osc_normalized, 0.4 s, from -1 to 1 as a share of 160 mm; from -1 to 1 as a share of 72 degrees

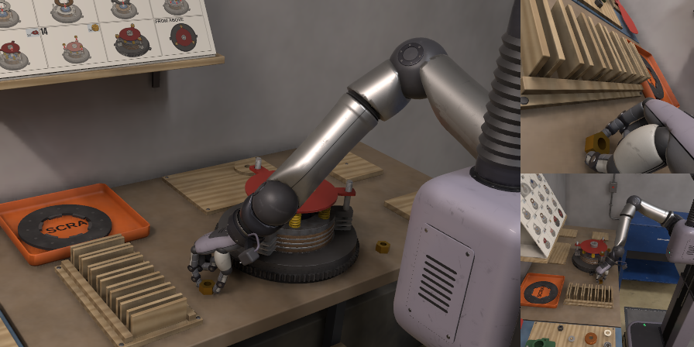R 482 66 14, 1 0 -100, 87 49 1, 9, tips 12 25 104, 12 56 105, 6 36 54, -8 34 49. Base. Camera -336 640 676, 71 -57 -41, -60 -80 8

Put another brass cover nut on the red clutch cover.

[-0.002, -0.008, 0.254, 0.000, 0.000, 0.000, 1.00, 0.000, 0.000, 0.000, 0.000, 0.000, 0.000, 0.000, 0.006, -0.003, 0.000, 0.006, -0.004, 0.000, 0.000, 0.000]
